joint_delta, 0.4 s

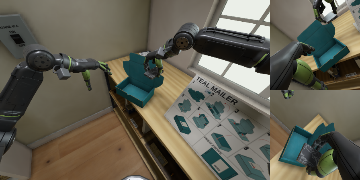R joints 109 41 -98 96 90 -55 18, 553 -109 1131, 7 -1 -100, 77 64 4, 49, tips 13 10 124, 24 74 125, 6 74 126, -10 43 56, -22 42 51. L joints 55 43 -29 111 75 -78 1, 501 145 1126, 17 -20 -97, -64 72 -26, 96, tips 15 12 123, 21 -106 124, 4 -106 125, -12 -107 122, -27 -101 104. Torso joints 467. Base. Camera 106 -3 1440, 72 -3 -70, -4 -100 0

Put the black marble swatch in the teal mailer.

R402388481362492585421485t501516498i500494499m500492498r500500500l501500500 L499501501501500500501500t500500500i500500499m500500500r500500500l499497498 B500500500
